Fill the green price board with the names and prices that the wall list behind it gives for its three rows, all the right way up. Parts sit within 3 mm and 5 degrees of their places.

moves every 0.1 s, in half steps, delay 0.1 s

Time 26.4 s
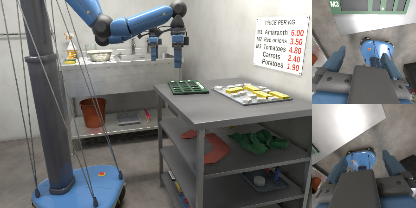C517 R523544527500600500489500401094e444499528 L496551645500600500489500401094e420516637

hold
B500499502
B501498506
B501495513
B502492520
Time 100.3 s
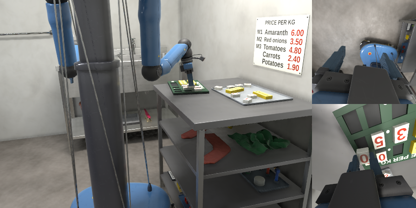C517 R547586611518598500503500600029e492552549 L373586652500600500600500495094e385551577

R492502502500492500500
hold
hold
hold
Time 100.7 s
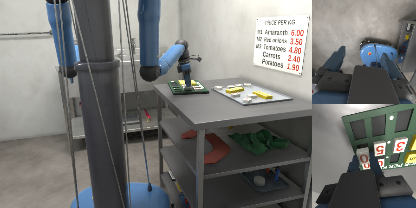C517 R544586611518598501493500600029e491552547 L373586652500600500600500495094e385551577

R500506500
R500514500
R500518500
R500518500
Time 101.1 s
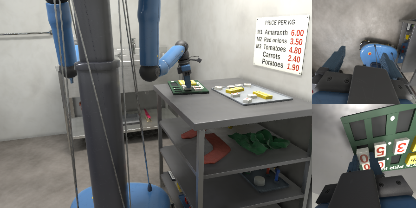C517 R544588611518598501493500600029e491552547 L373586652500600500600500495094e385551577

R500516498
R500514500
R500510500
R500506500
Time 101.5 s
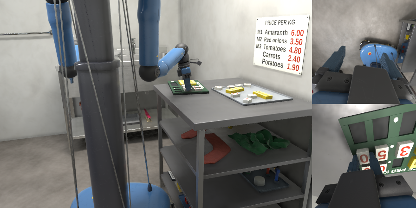C517 R544592611518598501493500600029e490552546 L373586652500600500600500495094e385551577

R500504500
hold
hold
R500500500
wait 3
R500500500500500500510
R500500500500500500506
hold
hold
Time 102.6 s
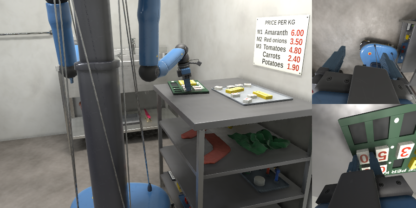C517 R544592611518598501493500600029e490552546 L373586652500600500600500495094e385551577

hold
hold
R500496500
R500490500
R502482500
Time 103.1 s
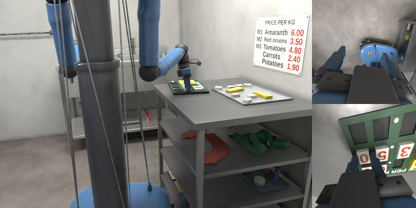C517 R544592611518598501493500600035e490552546 L373586652500600500600500495094e385551577

R502472500500502500500
R506468501500508500500
R519474504502524502500
R538482506503544503519
